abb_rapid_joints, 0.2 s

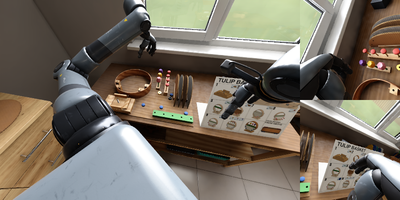R joints 90 51 -55 117 -109 99 -99, 437 15 311, 1 2 -100, 100 0 1, 96, tips 17 -13 122, 29 106 124, 6 107 125, -18 107 121. L joints -2 79 25 116 69 -93 13, 474 500 290, -15 23 -96, -99 0 16, 72, tips 17 -1 124, 27 -89 125, 6 -91 125, -16 -90 121. Torso joints 569. Base. Head 48 51. Camera 101 56 578, 42 46 -78, 74 -67 0
T_ROB_R: MoveAbsJ [90.4,50.6,-54.8,117.1,-109.5,99.3,-98.5], vmax, fine, tool0;
T_ROB_R: g_MoveTo 96.0;
T_ROB_R: Set_thumb [16.8,-12.7,121.9];
T_ROB_R: Set_index [29.1,105.9,123.5];
T_ROB_R: Set_middle [5.6,107.0,124.6];
T_ROB_R: Set_ring [-18.0,106.8,121.1];
T_ROB_L: MoveAbsJ [-1.8,79.4,25.0,116.5,69.4,-92.7,13.0], vmax, fine, tool0;
T_ROB_L: g_MoveTo 72.4;
T_ROB_L: Set_thumb [17.1,-1.3,123.9];
T_ROB_L: Set_index [27.5,-89.4,124.9];
T_ROB_L: Set_middle [5.6,-90.9,124.6];
T_ROB_L: Set_ring [-16.5,-90.5,121.1];
Set_torso [568.8];
Set_base [0.0,0.0,0.0];
Set_head [47.6,51.1];

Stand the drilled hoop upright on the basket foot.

T_ROB_L: MoveAbsJ [-4.3,76.2,23.5,113.7,63.4,-88.2,16.1], vmax, fine, tool0;
T_ROB_L: g_MoveTo 53.2;
T_ROB_L: Set_thumb [17.0,-11.7,123.9];
T_ROB_L: Set_index [26.5,-78.5,124.9];
T_ROB_L: Set_middle [5.6,-78.8,124.6];
T_ROB_L: Set_ring [-15.5,-78.4,121.1];
